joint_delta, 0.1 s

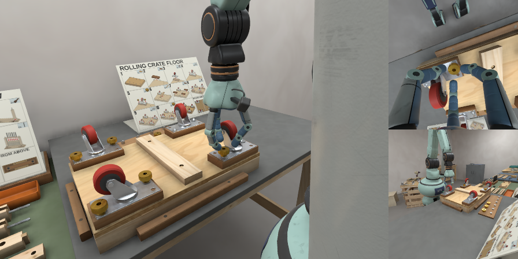R joints 8 6 144 3 22 -51, 266 -42 121, 0 0 -100, 76 64 0, 33, tips 0 -24 147, 21 12 147, -21 13 146. Torso joints 277. Base. Camera -81 286 352, 76 -53 -39, -59 -81 -5

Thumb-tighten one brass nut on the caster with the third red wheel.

R498496499499504503492t500504499i498499499m502499499 B500500500
